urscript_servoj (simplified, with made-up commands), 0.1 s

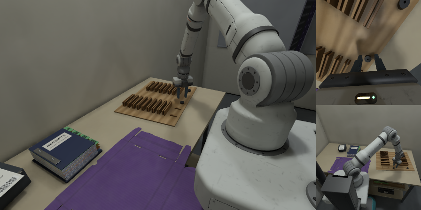R joints 51 56 94 0 29 1, 419 -444 54, 0 -1 -100, -78 -62 0, 36. Torso joints 596. Base. Camera 123 434 535, 40 -76 -51, -89 -45 -3
servoj([0.8902, 0.9759, 1.6442, -0.0015, 0.5142, 0.0102])
rq_move(171)
set_torso([0.596])
set_base([0.000, 0.000, 0.0000])

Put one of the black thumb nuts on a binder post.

servoj([0.8873, 0.9935, 1.6911, -0.0019, 0.4494, 0.0133])
set_base([0.000, 0.000, 0.0001])
